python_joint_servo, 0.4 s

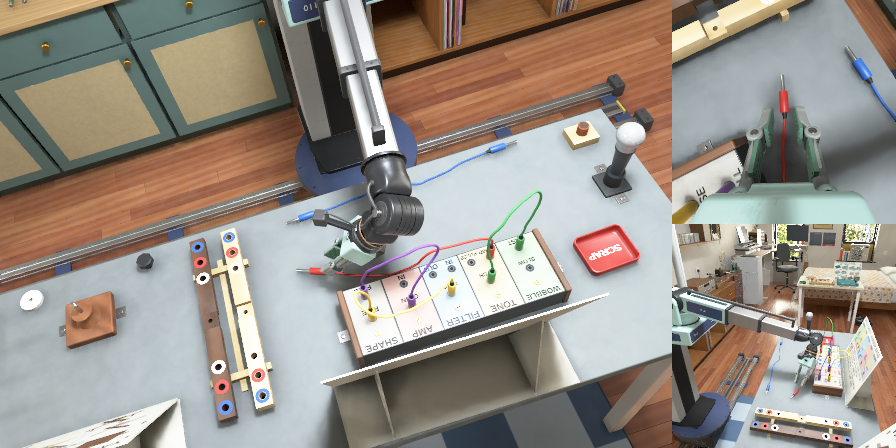R joints 5 81 162 166 -36 -94 -69, 767 -201 855, -26 -57 -78, -91 41 0, 26. Torso joints 667. Base. Camera 1392 -210 1903, -56 3 -83, 26 96 -14
arm.servo_j([0.093, 1.414, 0.162, 0.166, -0.629, -1.647, -1.209])
arm.gripper.move(0.026)
torso.move(0.667)
base.move(0.000, 0.000, 0.000)

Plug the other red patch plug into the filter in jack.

arm.servo_j([0.117, 1.382, 0.161, 0.164, -0.639, -1.593, -1.230])
